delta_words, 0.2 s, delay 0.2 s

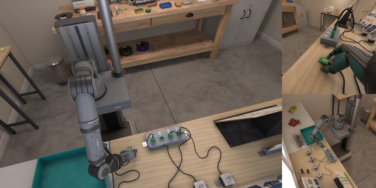R -109 771 333, -6 82 57, 99 0 11, 19, tips 13 17 105, 13 62 105, 5 36 62. Base. Camera 783, -5 73 68, 100 7 0

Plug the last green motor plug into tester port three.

R down 1 away 1 close 8t499506500i500494500m500500500 B500500500
